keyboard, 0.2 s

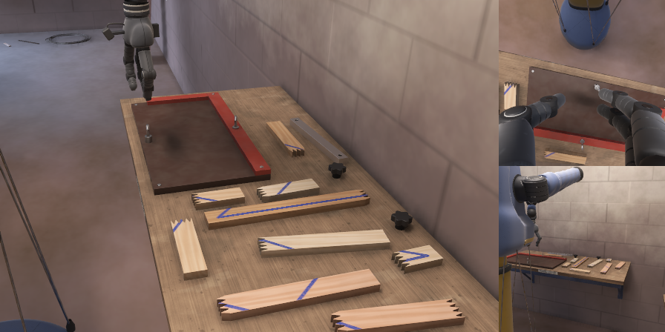R -260 453 1245, 0 100 0, -43 0 90, 57, tips 0 -41 177, 15 39 178, -15 39 178. Base. Camera 1475, 1 48 88, 100 -2 0

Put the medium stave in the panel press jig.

> d6 f2 w2 q2
